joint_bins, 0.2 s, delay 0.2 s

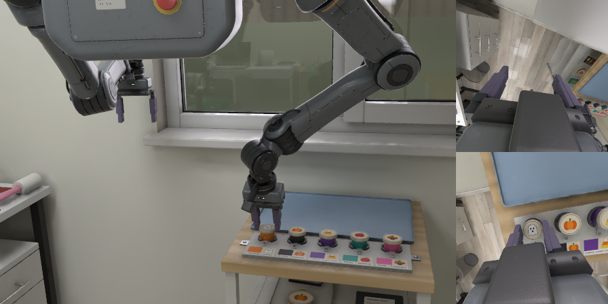R joints 43 44 -108 107 -22 -62 130, 298 -185 50, 34 -6 -94, -15 -99 0, 42. L joints 34 -5 11 73 -32 -109 25, 600 228 264, 0 0 -100, 0 -100 0, 94. Torso joints 700. Base. Camera -943 -260 586, 95 13 -27, 12 -99 -4

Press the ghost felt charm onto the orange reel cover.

128 130 132 131 122 127 130 159 128 128 128 128 128 128 128 255 128 128 128 128
